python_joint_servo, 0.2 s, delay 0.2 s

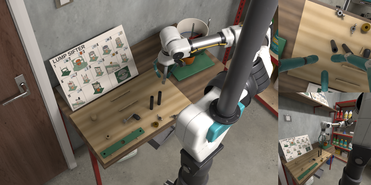R joints 47 63 -70 129 60 -86 -9, 440 -260 197, 6 -1 -100, 29 96 1, 29, tips 0 -21 199, 18 11 200, -18 11 200. Torso joints 518. Base. Camera -273 545 1543, 44 -40 -81, -67 -74 0
arm.servo_j([0.825, 1.091, -1.228, 2.255, 1.042, -1.502, -0.159])
arm.gripper.move(0.029)
arm.move_thumb(0.000, -0.021, 0.199)
arm.move_index(0.018, 0.011, 0.200)
arm.move_middle(-0.018, 0.011, 0.200)
torso.move(0.518)
base.move(0.000, 0.000, 0.000)

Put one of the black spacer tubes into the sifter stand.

arm.servo_j([0.807, 0.998, -1.309, 2.160, 1.020, -1.473, -0.221])
arm.move_middle(-0.018, 0.010, 0.199)
torso.move(0.517)
